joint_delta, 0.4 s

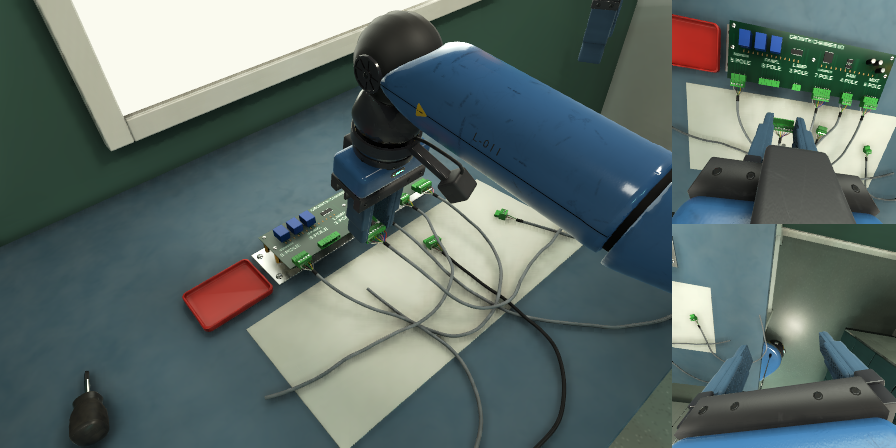R joints -11 39 67 0 -105 160, 644 -104 175, 1 0 -100, 52 -86 0, 94. L joints 13 17 85 1 -89 -3, 576 327 81, 22 3 -98, 17 -98 1, 30. Torso joints 765. Camera 206 530 459, 69 -29 -67, -46 -88 -9

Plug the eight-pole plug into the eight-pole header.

L530551380499572473471
